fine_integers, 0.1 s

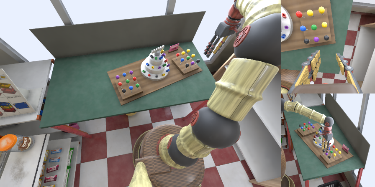R 556 -333 212, -4 0 -100, 21 -98 -1, 50. Camera 40 181 722, 47 -5 -88, -11 -99 0
55644,-33293,21189,-31214,-3346,666,4993

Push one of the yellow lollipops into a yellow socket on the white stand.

60315,-31789,18564,-31151,-4029,556,3415
